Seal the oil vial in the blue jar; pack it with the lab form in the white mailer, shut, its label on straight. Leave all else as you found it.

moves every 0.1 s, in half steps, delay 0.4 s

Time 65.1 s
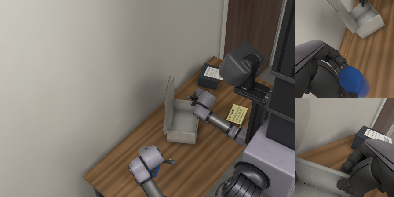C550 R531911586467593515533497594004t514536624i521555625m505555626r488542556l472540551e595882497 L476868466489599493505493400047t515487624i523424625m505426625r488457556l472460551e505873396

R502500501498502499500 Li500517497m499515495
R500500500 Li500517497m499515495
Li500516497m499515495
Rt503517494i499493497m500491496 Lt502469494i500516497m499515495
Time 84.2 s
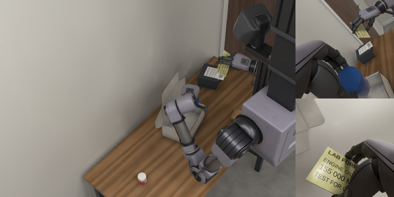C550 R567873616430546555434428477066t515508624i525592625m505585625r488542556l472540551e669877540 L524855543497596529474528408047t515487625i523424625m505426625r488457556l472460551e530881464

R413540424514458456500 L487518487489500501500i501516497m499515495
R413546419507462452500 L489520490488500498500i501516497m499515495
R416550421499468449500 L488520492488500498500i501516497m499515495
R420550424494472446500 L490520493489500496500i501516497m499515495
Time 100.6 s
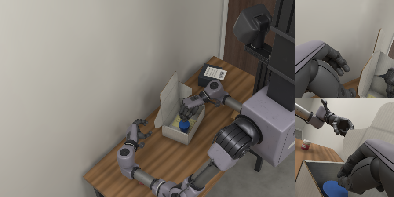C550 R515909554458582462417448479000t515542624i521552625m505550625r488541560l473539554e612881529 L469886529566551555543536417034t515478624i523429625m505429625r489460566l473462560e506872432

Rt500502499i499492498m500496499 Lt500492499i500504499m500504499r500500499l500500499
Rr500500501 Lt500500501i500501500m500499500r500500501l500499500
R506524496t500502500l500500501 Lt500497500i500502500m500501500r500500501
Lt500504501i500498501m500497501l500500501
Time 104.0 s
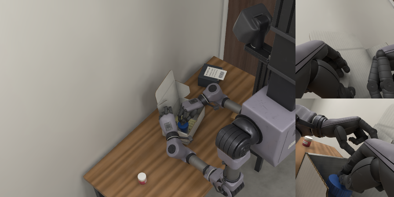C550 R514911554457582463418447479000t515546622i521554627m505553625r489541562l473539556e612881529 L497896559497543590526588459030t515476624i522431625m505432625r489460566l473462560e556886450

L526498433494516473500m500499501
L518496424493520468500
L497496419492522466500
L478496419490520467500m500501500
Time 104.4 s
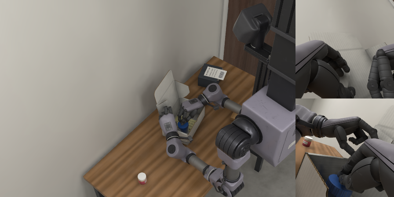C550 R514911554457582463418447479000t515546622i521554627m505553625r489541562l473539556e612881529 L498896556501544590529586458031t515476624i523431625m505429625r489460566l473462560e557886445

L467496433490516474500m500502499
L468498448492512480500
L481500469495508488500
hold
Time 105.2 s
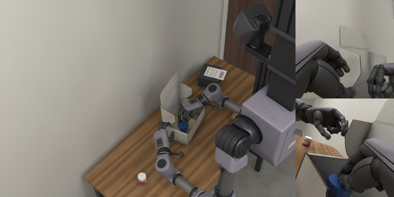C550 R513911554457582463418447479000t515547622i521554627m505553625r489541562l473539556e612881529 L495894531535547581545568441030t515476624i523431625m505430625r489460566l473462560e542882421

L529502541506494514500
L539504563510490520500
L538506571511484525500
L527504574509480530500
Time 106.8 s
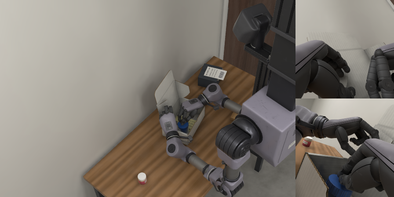C550 R514911554457582463418447479000t515546622i521554627m505553625r489541562l473539556e612881529 L498896559499544590526587458030t515476624i522431626m505431625r489460566l473462560e557886449

L477496421489520469500m500501500
L466496430490518474500
L465498445490514478500
L479500468
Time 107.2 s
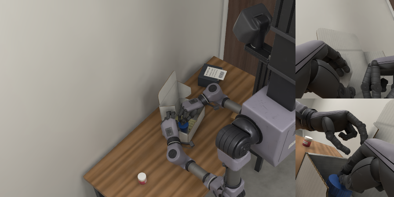C550 R514911554457582463418447479000t515546622i521554627m505553625r489541562l473539556e612881529 L502895545518546587537579451031t515476624i522431626m505429626r489460566l473462560e553885433

L494500487
hold
L503502499500500500500
hold
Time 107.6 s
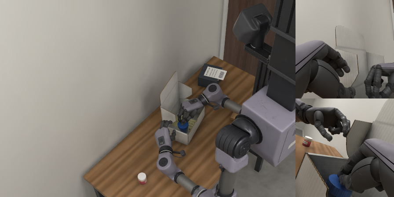C550 R513911554457582463418447479000t515546622i521554627m505553625r489541562l473539556e612881529 L496894532536547581543568441030t515476624i522431626m505430626r489460566l473462560e541882422

R506514496t501500500i499493498m500497499r500500501 Lt500497500i500505499m500504499
R511496499t500489502i501506501m500507501r500499502l500499501 Lt500495500i499507499m500506499
R511472506501500498500t500477503i502517500m500517501r500499504l500499503
R511442512501502503500t500475502i502522499m500522501 L497500501t500496500i500504500m500504500
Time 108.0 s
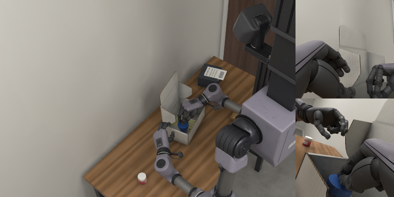C550 R514911554457582463418447479000t515546622i521554627m505553625r489541562l473539556e612881529 L496894532536547581544568441030t515476624i522431626m505430626r489460566l473462560e541882422

R512418516502506507500t500480500i502517499m500517500l500500502 L485502508497502501500t500496500i500504500m500504500
R518404516503512511500t500490499i501510498 L465504518495502503500t500496500m500504500
R520396517505518516500i500503499 L445506533491504503500t500496500i500504500m500504500
R520390521503526522500 L432508554487508502500t500496500i500504500m500504500
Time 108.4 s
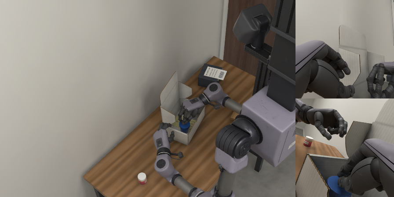C550 R515908555458583463417448479017t515531625i522563628m505564626r489540565l473538558e613882529 L496895532536547580544568441020t515471624i522437625m505436625r489460566l473462560e541883422

R517384533501530523500 L434508575484514499500t500496500i500504500m500504500
R509386545493528521500 L449504593480518491500t500496500i500504500m500504500
R499390561486524518500 L473502605476522484500t500496500i500504500m500504500
R488402576479520514500 L499500609471524478500t500496500i500504500m500504500
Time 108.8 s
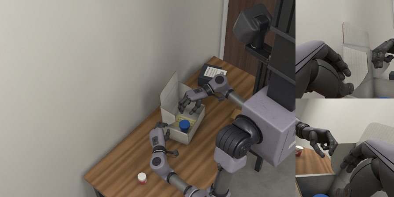C550 R518888559447580471420441485044t515518624i523576625m505576626r489540566l473538559e618883526 L488896536538551577541566437011t515467624i521441625m505441625r489460566l473462560e531882430

R478414589470518509500 L521500610466526474500t500496500i500504500m500504500
R468428599461516502500 L538498603462528473500t500496500m500503500
R464446598456512499500 L545498588464526476500t500494498i500503499m500503499r500500499l500500499
R465462588459510497500 L543498568469522479500t502484494i499509497m500507497r500500497l500500498
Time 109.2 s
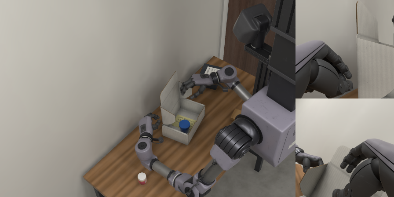C550 R519865569432570477428431504044t515517624i523576625m505576626r489540566l473538559e619882534 L480897555552558563536552423001t515462624i521446625m505446625r489460566l473462560e517878454

R473478565467506498500 L533500546476514484500t502480492i499511496m500509496l500500497
R486492531484504497500 L515500519487506494500t501490496i499507497m500504498r500500497
R496502507494502498500 Lt501497499i500503499m500499500r500500497l500500498
L501502496t501498499i500502499r500500497l500500498
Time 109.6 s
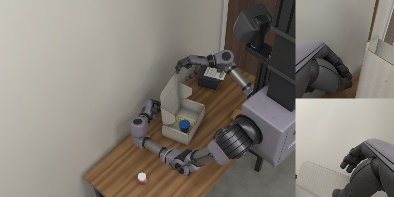C550 R513850588428561466430434529044t515517624i523576625m505576626r489540566l473538559e613874552 L489897574572559537527525407000t515459624i521448625m505449625r489460566l473462559e511868477

L501502498500500500500r500500497l500500498
R497504495t500504500i500497500m500496500 L502502501t500497499m500501500r500499498l500499498
R492516485t500506500i500495500m500494500 L503500497r500499500l500499499
R487530475 L508500494
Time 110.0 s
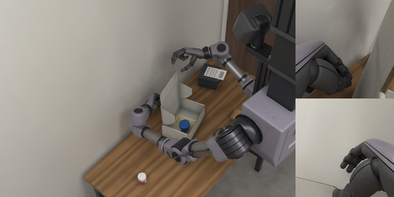C550 R510849594429558461430439538044t515517624i523576625m505576626r489540566l473538559e611872555 L492896577576558529524516404000t515458624i521448626m505450625r489460562l473462556e510866480

R485540468t500504500i500495500m500494500 L511500493
R483542467t500503500i500495500m500494500 L513498494
R485538470t500503500i500495500m500494500 L511500493l500500501
R488526477t500504500i500495500m500494500 L508500494
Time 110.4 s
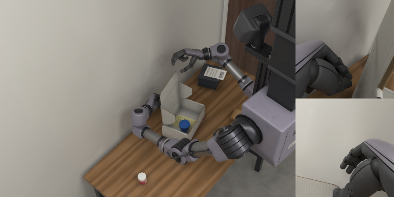C550 R509851591428558462430439538034t515522624i523572625m505571626r489540566l473538559e610873552 L493897577576558529524516404000t515458624i521448626m505450625r488459560l473461554e511867480

R495514490t500504500i500495500m500494500
Rt500504500i500495500m500494500
Rt500504500i500495500m500494499
R500500500t500504500i499495500m500494499
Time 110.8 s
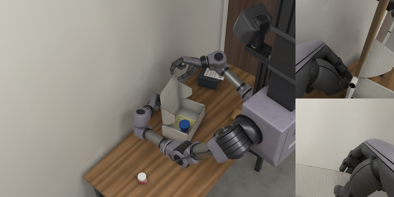C550 R506858586428558462430439538026t515525624i522567625m505565626r489540566l473538559e609876545 L495897576576558529524516404000t515458624i521448626m505450625r488459560l473461555e512869478

Rt500504500i499494500m500494500
Rt500504500i499494500
Rt500504500i499494500m500496500
Rt500501499i500498499m500499499
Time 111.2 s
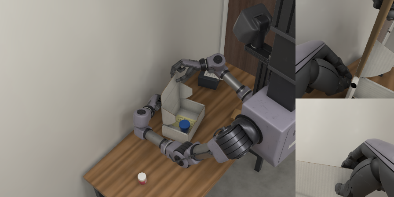C550 R505859585428558462430439538014t515530624i522561626m505557625r489540566l473538559e609876545 L495896576576558529524516404000t515458624i521448626m505450625r488459560l473461555e512869478

R499500502t500506498i500496498m500498498r500500499l500500499 L499500502
Rt501511496i500494497m500496497r500500497l500500497
Rt501513496i500494498 L499500502
Rm500497499r500500497
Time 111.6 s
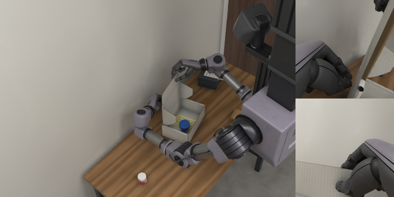C550 R505859585428558462430439538006t515533625i521556626m505552625r489540566l473538559e609876545 L495896576576558529524516404000t515458624i521448626m505450625r488459560l473461555e512869478

R500498500r500500497l500500498
R502498501501500503500i499493498m500498499l500500498
R505500497507500511500r500500497l500500498
R513502494512500523500m500497499l500501498
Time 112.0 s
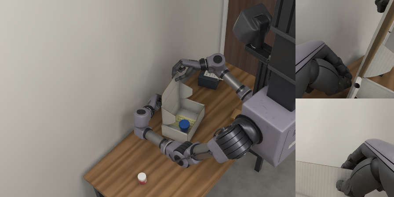C550 R505859585429558462430439538002t516535623i521555625m505549623r489540563l473538557e609876545 L495896576576558529524516404000t515458624i521448626m505450625r488459560l473461555e512869478

R519506487517500533500r500501497l500501498 L503500499
R523510486521500540500 L503500497m500501499
R524514485522500543500r500501498l500501498
R526518485522502543500
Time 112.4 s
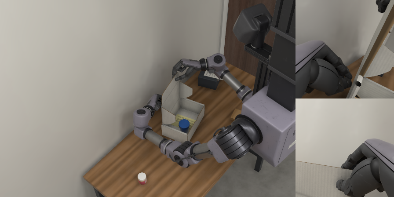C550 R506859585426556463433435536001t516535624i521555625m505548623r489540560l473538554e610877543 L495896576576558529524516404000t514458624i521448626m505450625r488459560l473461555e512869478

R528524486523502541500
R528534484521500540500t499511497m500499499r500502499l500501499
R526544485521498538500
R521552486519500533500t498507498i499489496m500497498
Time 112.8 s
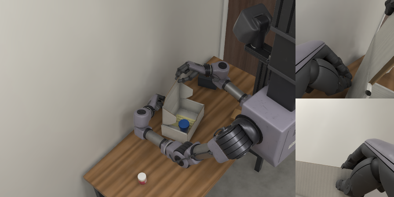C550 R510860583413539470453415525002t516535624i521556626m505547623r488541557l472539552e613880534 L495896576576558529524516404000t514458624i521448626m505450625r488459560l473461555e513869478

R516558490517500531500t497505499i499489496m500494497
R508560494514500528500
R503556499513500525500t498503499i499492497m500491495 Lt501496499i500504499m500502500
R498544499511500518500t499505498i500495498m500490495 Lt501497499i500503499
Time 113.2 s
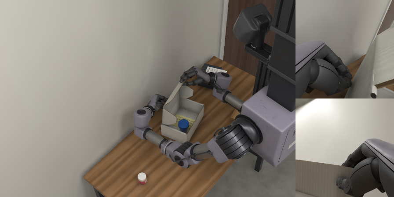C550 R516865580405518474478403511000t517540623i521556626m505551624r488543556l472540551e613881530 L495896576576558529524516404000t514458624i521448626m505450625r488459560l473461555e512869478

R496528501505498510500t499507497i500497499m500491495
R498514499501498503500
Rt501509497i501500500m500492496 Lt501496499i500504499m500502499
Lt501495498r500500499l500500499
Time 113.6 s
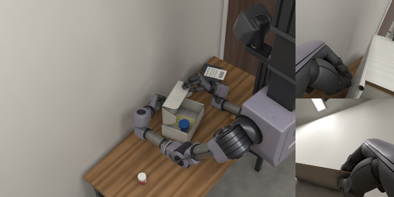C550 R517875579403502476497400502000t515537624i521551624m505552625r488543556l472540551e609879534 L495896576576558529524516404000t514457624i521448626m505450625r488459560l473461555e512869478

Rt500501499m500499499 Lt501497499i500503499
Rt498492501m500499500 Lt501493498i500505498m500503498
Rt498489502m500499500 Lt501497499i500503499m500501499
Rt498489502
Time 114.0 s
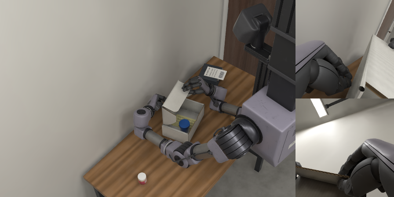C550 R517877579403499476501400500000t514537623i521551624m505553625r488543556l472540551e607878535 L495896576576558529524516404000t514458624i521448626m505450625r488459560l473461555e512869478

Rt498489501m500498499 Li500502499r500500501
Rt498491500i500499500
Rt499491500
Rt499492500 Ll500500501
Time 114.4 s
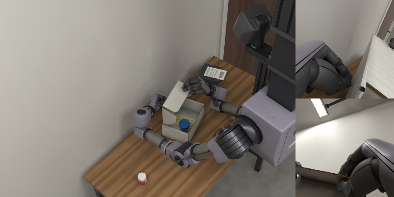C550 R517877579403500476500400500009t513529625i521552624m505554626r488543556l472540551e608878535 L495896576576558529524516404000t514458624i521448626m505450625r488459559l473461554e512869478

Rt499492499m500499499
Rt499493499m500499500
Rt499495499 Li500503499
hold
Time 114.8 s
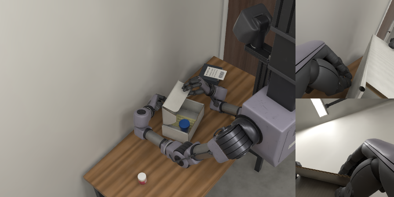C550 R517877579403500476500400500021t511518625i521552625m505554625r488543556l472540551e608878535 L495896576576558529524516404000t514458624i521448626m505450625r488459560l473461554e512869478

Rt500499500
hold
R504504495497500495500t500501500 L504498499
R511506493494502487500 L507494498
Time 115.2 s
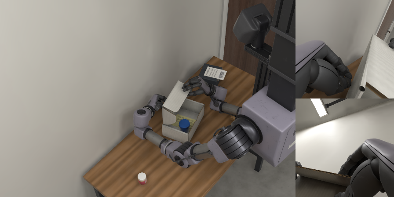C550 R517877579403500476500400500029t510509624i521552625m505555626r488543556l472540551e608878535 L495896576576558529524516404000t514458624i521448626m505450625r488459560l473461555e512869478

R519508487492502480500 L510490495
R524510485489504475500 L513486494499498502500t501495499i500504499m500503499
R526512485486506470500m500499500 L514484494t502490497i499507498m500505498r500500499l500500499
R528514486486506470500 L517486493t501494498i500505498m500503498r500499497l500499498
R528518486486506472500m500498499 L518488491500500500500t501498499i500503499m500501499
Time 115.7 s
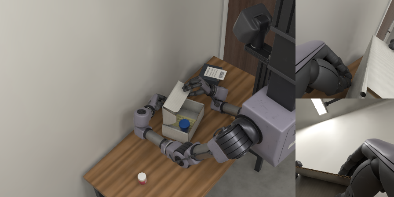C550 R519878579403504477495400503029t510510624i521552625m505555626r488543556l472540551e612881532 L496895576576558529524516404000t514457623i521448626m505450625r488459560l473461555e513870477

R527522488486506472500 L520488490t501499499i500502499r500500499l500500499
R527524488486506472500 L520492490499500502500r500500502l500500501
R527526488486506470500 L520496490i500503499r500501502l500501501
R525528487486506470500 L520502492499500502500r500500502
